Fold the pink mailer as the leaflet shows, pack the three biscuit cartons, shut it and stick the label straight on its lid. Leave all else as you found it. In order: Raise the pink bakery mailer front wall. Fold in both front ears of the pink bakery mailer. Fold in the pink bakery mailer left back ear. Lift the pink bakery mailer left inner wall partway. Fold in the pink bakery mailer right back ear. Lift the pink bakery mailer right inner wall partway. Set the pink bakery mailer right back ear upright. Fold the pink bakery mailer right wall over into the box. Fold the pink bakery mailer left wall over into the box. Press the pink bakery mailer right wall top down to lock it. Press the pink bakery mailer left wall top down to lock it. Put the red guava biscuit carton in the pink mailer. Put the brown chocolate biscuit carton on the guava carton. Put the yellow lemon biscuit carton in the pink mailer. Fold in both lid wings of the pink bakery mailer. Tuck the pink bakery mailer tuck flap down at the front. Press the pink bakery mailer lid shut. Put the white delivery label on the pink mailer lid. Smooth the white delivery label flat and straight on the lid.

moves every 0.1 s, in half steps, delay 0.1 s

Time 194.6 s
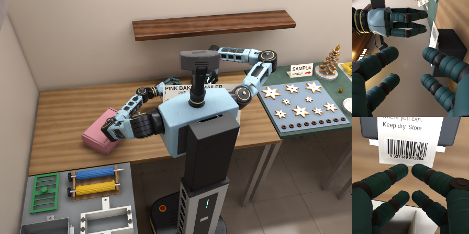C547 R562806609500600499596500527003t519490631i519509631m481509631r481491631e624735567 L515798596592500539500600500026t518521631i519479631m481479631r481521631e432792505

B508493448
B506495459
B504496471
B502498484
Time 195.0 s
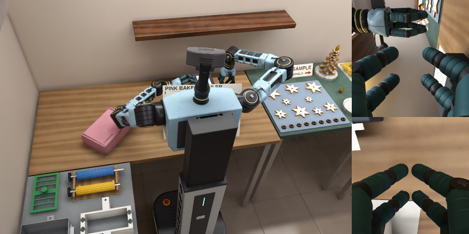C547 R585806607500600500599500512003t519490631i519509631m481509631r481491631e639735555 L536798601597500524500600500026t518521631i519479631m481479631r481521631e439792525

hold
hold
hold
hold
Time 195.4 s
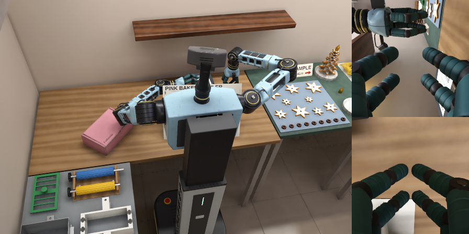C547 R588806606500600500600500509003t519490631i519509631m481509631r481491631e642735553 L540798601598500521500600500026t518521631i519479631m481479631r481521631e441792528

hold
hold
hold
hold
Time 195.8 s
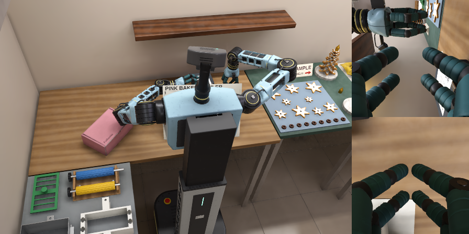C547 R588806606500600500600500509003t519490631i519509631m481509631r481491631e642735553 L540798602598500521500600500026t518521631i519479631m481479631r481521631e441792528

L522528499500502500500
L545558499
L565580502500504500500
L567584508
L559568519500502500500
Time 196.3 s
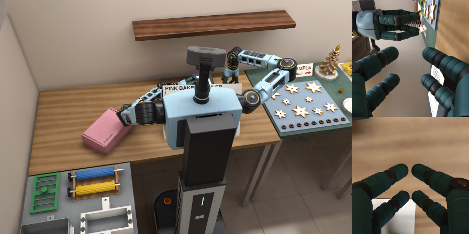C547 R588806606500600500600500509003t519490631i519509631m481509631r481491631e642735553 L547807602598500519500600500026t518521631i519479631m481479631r481521631e451796530

L547548530
L533526533
L519512528
hold
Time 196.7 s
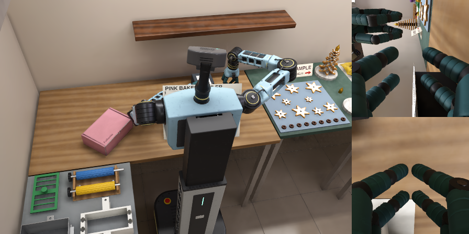C547 R588806606500600500600500509003t519490631i519509631m481509631r481491631e642735553 L554815607598499518501600500026t518521631i519479631m481479631r481521631e461797534

L502500507
hold
hold
hold
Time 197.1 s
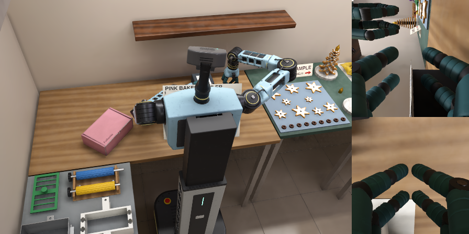C547 R588806606500600500600500509003t519490631i519509631m481509631r481491631e642735553 L555815609598500519500600500026t518521631i519479631m481479631r481521631e463796535

hold
hold
hold
L496498499
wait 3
Lt500495500i500506500m500504500r500495500
hold
Lt500495500m500504500
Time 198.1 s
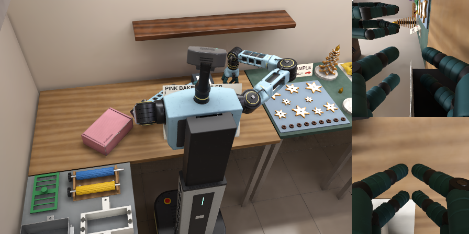C547 R588806606500600500600500509003t519490631i519509631m481509631r481491631e642735553 L555815609598500519500600500019t518518631i519482631m481481631r481518631e462796535

Lt500495500i500506500m500504500r500495500
Lt500495500i500506500m500504500r500496500
Lt500495500i500506500m500504500r500496500
Lt500495500i500506500m500504500r500495500
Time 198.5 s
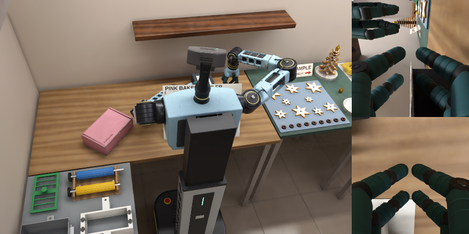C547 R588806606500600500600500509003t519490631i519509631m481509631r481491631e642735553 L555815609598500519500600500007t518512631i519489631m481485631r481514631e462796535

Lt500495500i500506500m500504500
Lt500495500i500506500m500504500r500495500
Lt500495500m500504500r500495500
Lm500504500r500495500
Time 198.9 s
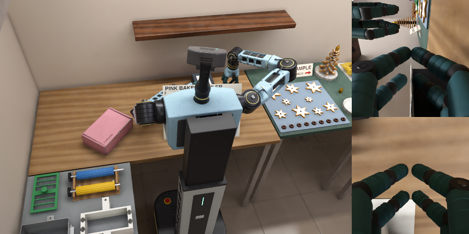C547 R588806606500600500600500509003t519490631i519509631m481509631r481491631e642735553 L555815609598500519500600500000t518507631i519494632m481490631r481509631e462796535

Lm500504500r500495500
Lm500504500
Lt500496498i500508496m500503498r500497498
Lt500495498m500504498r500496498
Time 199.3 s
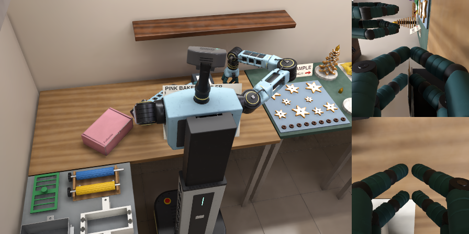C547 R588806606500600500600500509003t519490631i519509631m481509631r481491631e642735553 L555815609598500519500600500000t518506632i519493632m481492631r481506632e462796535

Li500509497m500505498r500495498
Lt500495498i500508497r500495498
hold
hold
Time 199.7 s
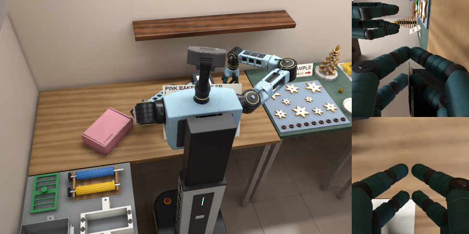C547 R588806606500600500600500509003t519490631i519509631m481509631r481491631e642735553 L555815609598500519500600500000t518506632i519494632m481492631r481506631e462796535

Lt500496498m500504498
L499496497i500507497
L499492497496500499500
L499488497492500499500
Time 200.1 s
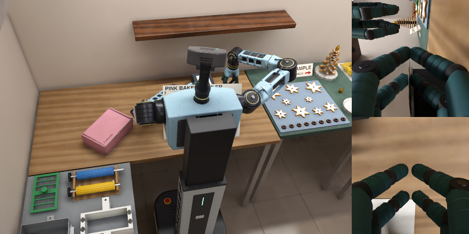C547 R588806606500600500600500509003t519490631i519509631m481509631r481491631e642735553 L555815609598500519500600500000t518506631i519494632m481492631r481506631e462796535

L499478497482500496500
L499470497472500494500t500497498
L499454497462500493500i500506496
L499438497454500492500
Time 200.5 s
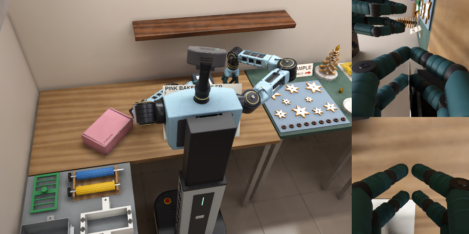C547 R588806606500600500600500509003t519490631i519509631m481509631r481491631e642735553 L555812609598500519502599489000t518506631i519494632m481492631r481505631e461795535

L499424497452502491500i500505497
L496418499454502492500
L496416501460500492500t500497499
L498418499469500493500
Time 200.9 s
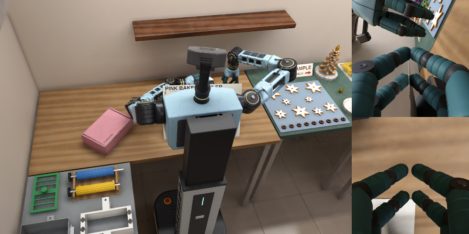C547 R588806606500600500600500509003t519490631i519509631m481509631r481491631e642735553 L555801609598500518506593464000t518506631i519494631m481492631r481505631e455790538

L499440497481500495500
Lt500498499
Li500505498
hold
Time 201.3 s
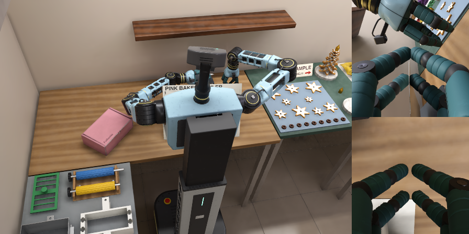C547 R588806606500600500600500509003t519490631i519509631m481509631r481491631e642735553 L555792609598500519509588454000t518507631i519494631m481492631r481505631e451785540

hold
hold
hold
L450496486i500504498
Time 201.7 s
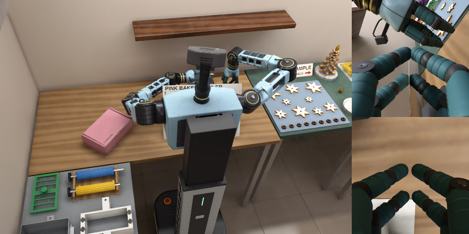C547 R588806606500600500600500509003t519490631i519509631m481509631r481491631e642735553 L555792609598500519509588454000t518507631i519494631m481492631r481505631e451785540

L403492475498500499500
L364490465496500499500
L349488460
L347488459496502499500e405488429
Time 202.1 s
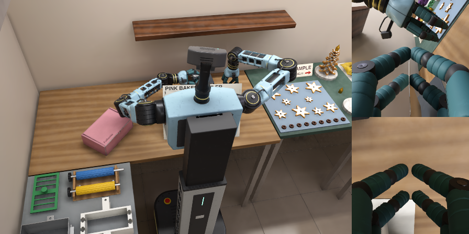C547 R588806606500600500600500509003t519490631i519509631m481509631r481491631e642735553 L537790605598500519509588453000t518507631i519494631m481492631r481505631e438784533

L347488459e412484425
L347488459496502499500e421480424
L354488462
L393490472
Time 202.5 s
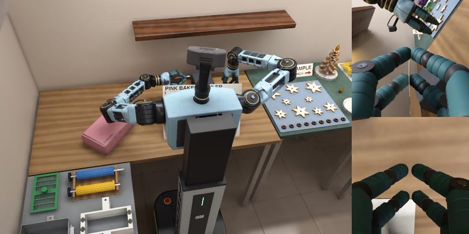C547 R588806606500600500600500509003t519490631i519509631m481509631r481491631e642735553 L516789600598500519509587451000t518507631i519494631m481492631r481505631e427782524

L439494482t500498499
hold
hold
hold
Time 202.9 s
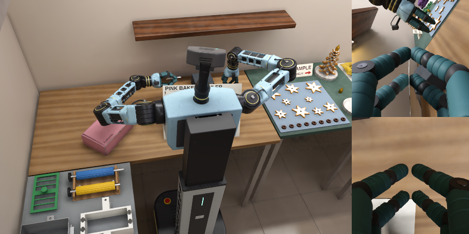C547 R588806606500600500600500509003t519490631i519509631m481509631r481491631e642735553 L506788597598500519509586451000t518507631i519494631m481492631r481505631e421779517

hold
B500501505
Lt500499499 B498503518
B497505533
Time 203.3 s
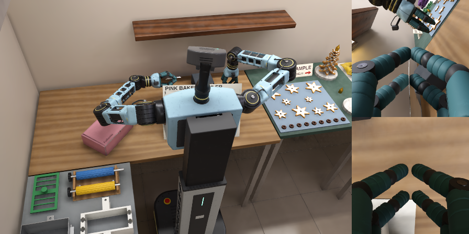C547 R587806606500600500599500510003t519490631i519509631m481509631r481491631e641735554 L505788597598500520510586451000t518507631i519494631m481492631r481505631e421779516

B497505537
Lt500498499 B498504528
Li500503498
B500500503
